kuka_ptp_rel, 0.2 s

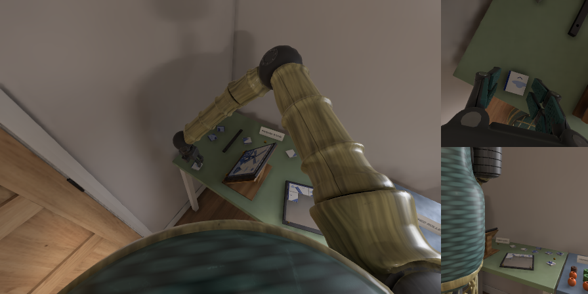R joints 98 4 42 93 81 50 -56, 724 60 61, 22 -12 -97, -50 -86 0, 63. Torso joints 820. Camera 127 -10 884, 63 -8 -77, -12 -99 0

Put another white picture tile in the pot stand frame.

PTP_REL {A1 -0.12, A2 -0.03, A3 -0.06, A4 -0.13, A5 -0.03, A6 -0.07, A7 -0.03}
